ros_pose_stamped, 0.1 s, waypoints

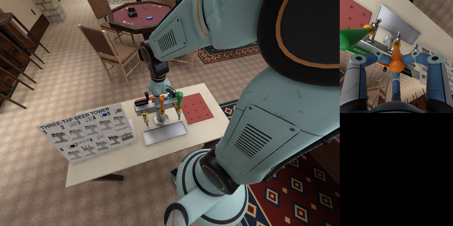R 355 45 339, 0 0 -100, 20 98 0, 26, tips 0 -21 132, 19 11 132, -18 10 132. Base. Camera 30 177 788, 46 -26 -85, -49 -87 0
pose: {position: {x: 0.3547, y: 0.0453, z: 0.3392}, orientation: {x: 0.099, y: 0.995, z: 0.002, w: 0.002}}
gripper: {position: 0.0257}
thumb: {thumb_x: 0.0000, thumb_y: -0.0206, thumb_z: 0.1316}
index: {index_x: 0.0187, index_y: 0.0111, index_z: 0.1317}
middle: {middle_x: -0.0177, middle_y: 0.0097, middle_z: 0.1320}
base: {forward: 0.0000, left: 0.0000, turn_left: 0.000}

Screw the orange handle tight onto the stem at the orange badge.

pose: {position: {x: 0.3544, y: 0.0454, z: 0.3400}, orientation: {x: 0.287, y: 0.958, z: 0.003, w: -0.002}}
gripper: {position: 0.0100}
thumb: {thumb_x: 0.0000, thumb_y: -0.0066, thumb_z: 0.1226}
index: {index_x: -0.0013, index_y: 0.0001, index_z: 0.1167}
middle: {middle_x: 0.0022, middle_y: -0.0013, middle_z: 0.1160}
